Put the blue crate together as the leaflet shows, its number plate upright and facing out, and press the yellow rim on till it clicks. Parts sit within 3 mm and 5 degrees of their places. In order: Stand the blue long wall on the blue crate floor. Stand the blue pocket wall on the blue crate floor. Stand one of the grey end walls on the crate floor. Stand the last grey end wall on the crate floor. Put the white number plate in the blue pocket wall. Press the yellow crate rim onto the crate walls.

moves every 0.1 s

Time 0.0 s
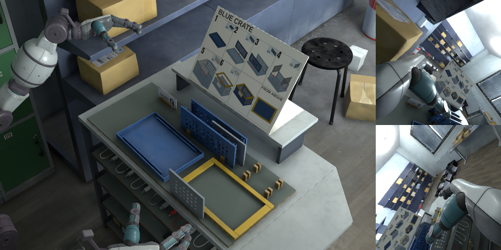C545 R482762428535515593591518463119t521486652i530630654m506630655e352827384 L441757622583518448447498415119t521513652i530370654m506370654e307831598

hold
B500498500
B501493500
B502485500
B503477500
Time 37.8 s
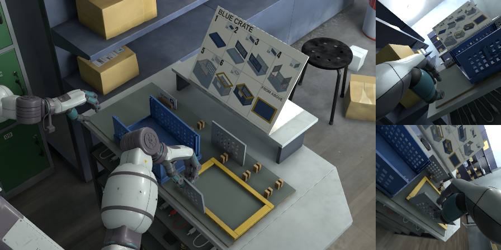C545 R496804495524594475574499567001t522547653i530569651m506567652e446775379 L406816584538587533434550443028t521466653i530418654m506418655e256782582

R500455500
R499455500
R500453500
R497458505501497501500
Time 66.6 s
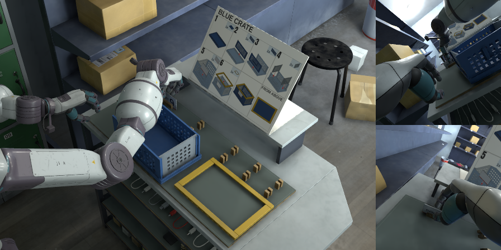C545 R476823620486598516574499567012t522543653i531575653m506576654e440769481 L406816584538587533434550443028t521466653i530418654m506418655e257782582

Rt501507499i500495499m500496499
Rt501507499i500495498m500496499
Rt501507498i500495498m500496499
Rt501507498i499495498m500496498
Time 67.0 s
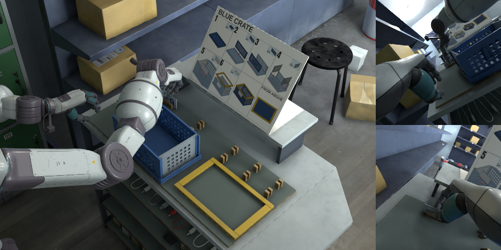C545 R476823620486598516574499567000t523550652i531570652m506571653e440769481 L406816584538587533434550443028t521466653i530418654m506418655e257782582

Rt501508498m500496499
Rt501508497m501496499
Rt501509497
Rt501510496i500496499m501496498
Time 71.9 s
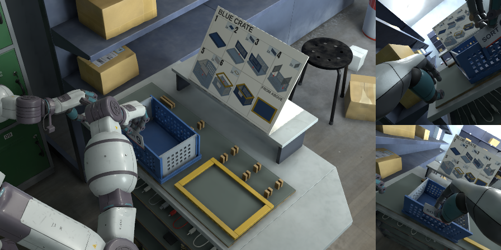C545 R450799546495598517570492571000t523551652i530571652m506568653e451779407 L406816584538587533434550443028t521466653i530418654m506418655e257782582

R503502497504500504500
R503503498504500504500
R503503498504500504500
R502502498502500503500
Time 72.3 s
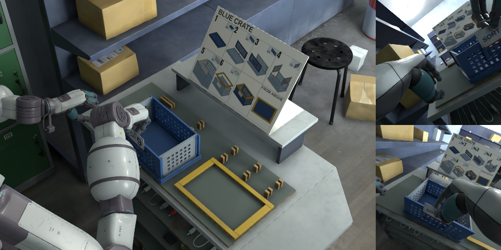C545 R451800545488597522570492571000t523551652i530571652m506568653e450780403 L406816584538587533434550443028t521466653i530418654m506418655e256782582

hold
R500500500
hold
hold
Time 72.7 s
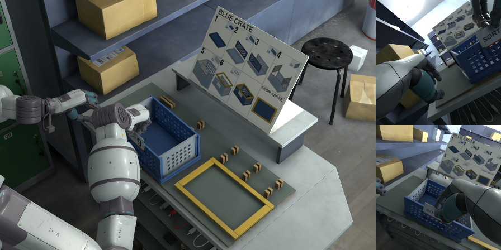C545 R451800545487597523570493571000t523551652i530571652m506568653e450780402 L406816584538587533434550443028t521466653i530418654m506418655e256782582

Rt501500500i499502500m501503500
Rt501500500
Rt500501500i499502500
Rt500501500i499502500m500503500
Ri500502500
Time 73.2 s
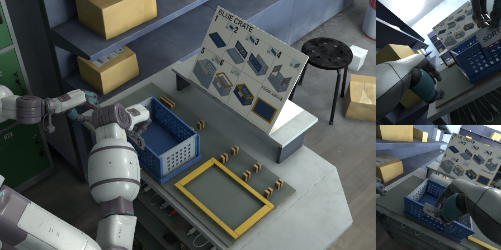C545 R451800545487597523570493571002t523550652i529573652m507572653e450780402 L406816584538587533434550443028t521466653i530418654m506418655e257782582

Ri501502500
Ri501502500m500503500
Ri501502500
Ri500502500
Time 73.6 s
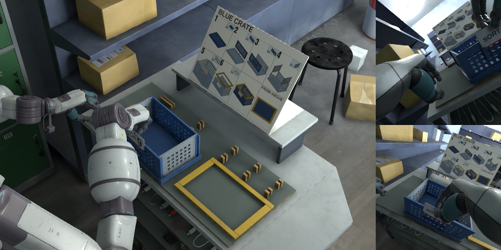C545 R451800545487597523570493571006t523550652i530577652m507576653e450780402 L406816584538587533434550443028t521466653i530418654m506418655e257782582

Ri500502500m499503500
Ri500502500
Ri500502500
Ri500502500m500503500
R500502500i500502500
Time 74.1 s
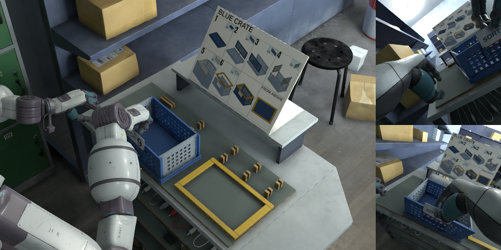C545 R451800545487597523570493571009t523550652i530579652m506579653e450780402 L406816584538587533434550443028t521466653i530418654m506418655e257782582

R500504500i500502500
R500508500i500502500m500503500
R500510501i500502500
R500512501i500502500m500503500
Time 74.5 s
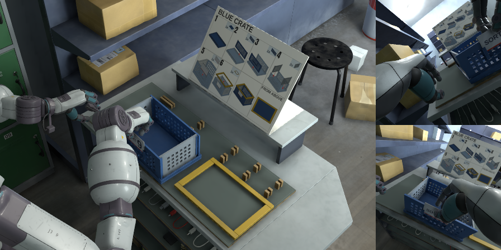C545 R451803545487597522570493571012t523550652i530582652m506582653e449781402 L406816584538587533434550443028t521466653i530418654m506418655e257782582

R501513501i500502500e498501497
R501513500i500502500
R501512500i500502500
R500509500i500502500
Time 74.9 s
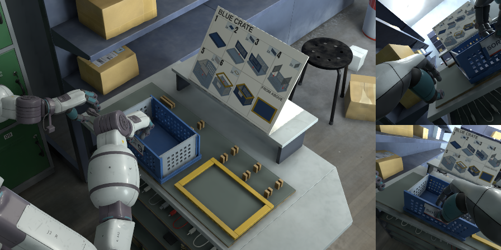C545 R451808545487597523570493571014t523549653i530584652m506584653e448782401 L406816584538587533434550443028t521466653i530418654m506418655e256782582

Ri500502500
Ri500502500
Ri500502500
Ri500502500
Rt498483501i500496502m500498502
Rt498477500i500497502m500501502
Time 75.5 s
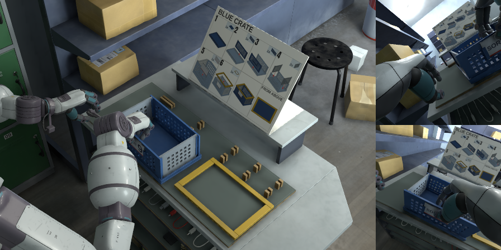C545 R451809545487597523570493571018t523547653i530587653m506583653e447782400 L406816584538587533434550443028t521466653i530418654m506418655e257782582

Rt498479500
Rt500493500
Rt500501500
R500499500
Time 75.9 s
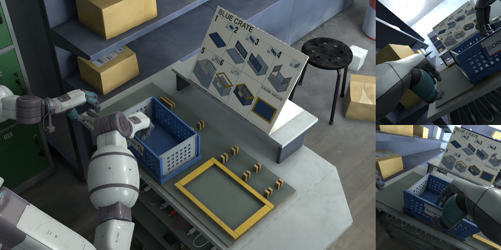C545 R451809545487597523570493571034t521530653i530584655m506584655e447782400 L406816584538587533434550443028t521466653i530418654m506418655e257782582

R500498500
R500496500
R500493500
R500484500
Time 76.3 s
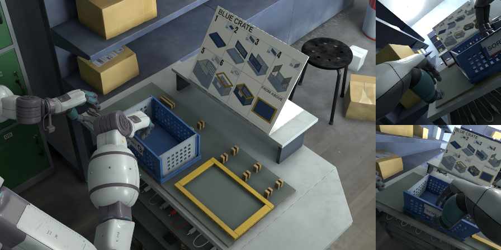C545 R451807545487597523570493571033t521531653i530584655m506584655e448782401 L406816584538587533434550443028t521466653i530418654m506418655e257782582

R500475500
R500468500
R500468500
R499475500e511490506
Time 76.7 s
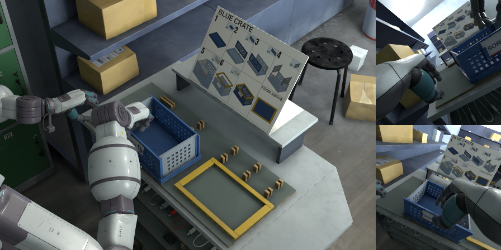C545 R451796545487597523570493571033t521531653i530584655m506584655e451779403 L406816584538587533434550443028t521466653i530418654m506418655e257782582

R499483500
R500492500
hold
hold
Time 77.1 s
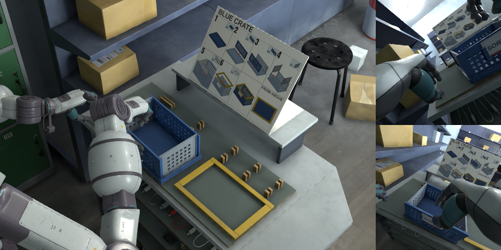C545 R451791545487597523570493571033t521531653i530584655m506584655e453777404 L406816584538587533434550443028t521466653i530418654m506418655e257782582

hold
Lt500502501i500497501m500500499
Lt499512503i498486503m500510493
Lt499527503i495470503m501525471
Lt500538500i494460499m502527451
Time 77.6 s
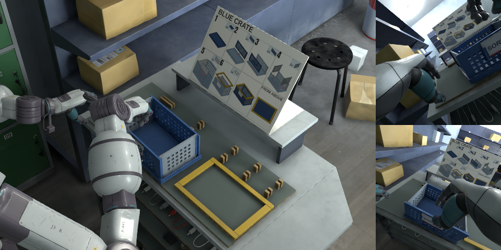C545 R451791545487597523570493571033t521531653i530584655m506584655e453777404 L406816584538587533434550443047t520484656i527396658m507437636e257782582

Lt501536496i494469495m501515456
Li497481495m501504469
Li497492498m501501488
Lm501501493
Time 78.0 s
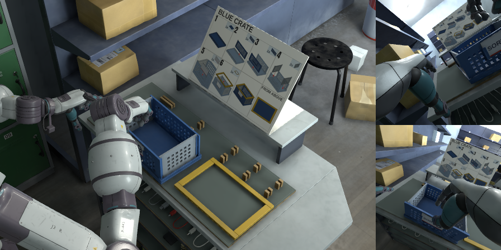C545 R451791545487597523570493571033t521531653i530584655m506584655e453777404 L406816584538587533434550443085t522513652i522370653m508447596e257782582

Li499500500m501499496
Rt500500501i500502501m500499500
Rt500491502i499512502m500492496 Lm500499499
Rt500475503i496526503m501474474
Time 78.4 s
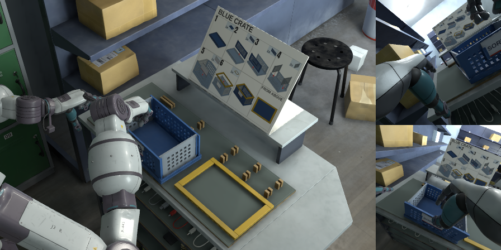C545 R451791545487597523570493571038t521527654i529591656m506579652e453777404 L406816584538587533434550443085t521513652i521371653m509445593e257782582

Rt500463500i494538499m502472455
Rt501468498i493529497m503483451
Rt500477496i495519495m502496467
Rm500499484
